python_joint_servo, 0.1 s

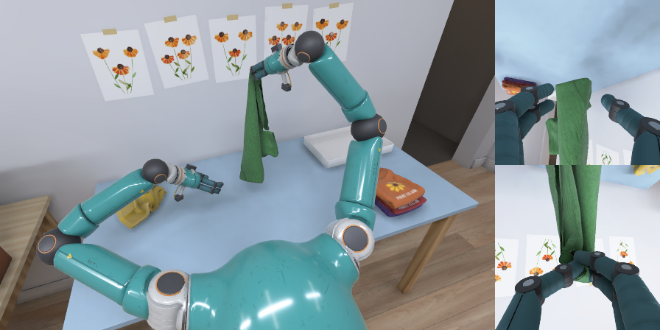R joints 156 69 -54 85 84 -92 -54, 557 -157 569, 84 28 -47, -31 95 1, 0, tips 0 -1 140, 12 4 143, -12 7 145. L joints 112 83 -47 126 -77 58 104, 475 62 242, 35 -66 -66, 89 46 0, 60, tips 0 39 145, 12 -38 146, -12 -38 147. Torso joints 324. Base. Camera -246 116 843, 77 -20 -60, -30 -95 -6
right.servo_j([2.717, 1.208, -0.939, 1.478, 1.462, -1.601, -0.940])
right.gripper.move(0.000)
right.move_thumb(0.000, -0.001, 0.140)
right.move_index(0.012, 0.004, 0.143)
right.move_middle(-0.012, 0.007, 0.145)
left.servo_j([1.948, 1.448, -0.822, 2.206, -1.345, 1.017, 1.819])
left.gripper.move(0.060)
left.move_thumb(0.000, 0.039, 0.145)
left.move_index(0.012, -0.038, 0.146)
left.move_middle(-0.012, -0.038, 0.147)
torso.move(0.324)
base.move(0.000, 0.000, 0.000)

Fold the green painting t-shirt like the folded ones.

right.servo_j([2.739, 1.193, -0.971, 1.487, 1.399, -1.642, -0.867])
right.move_thumb(0.000, 0.019, 0.127)
right.move_index(0.012, -0.014, 0.133)
right.move_middle(-0.012, -0.015, 0.133)
left.servo_j([1.971, 1.417, -0.829, 2.195, -1.362, 1.031, 1.846])
left.move_middle(-0.012, -0.038, 0.146)
